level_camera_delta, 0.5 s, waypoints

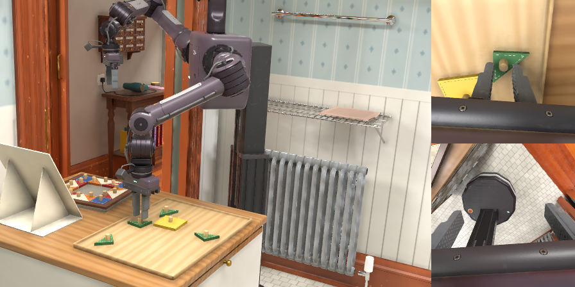R -391 344 2187, 4 100 -2, -36 4 93, 110. L -194 636 1572, 0 100 0, -79 0 62, 24. Base. Camera 682, 1 25 97, 100 -5 0

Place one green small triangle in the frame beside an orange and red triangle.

R500500500500500500500 L499516500500500500500 B500500500
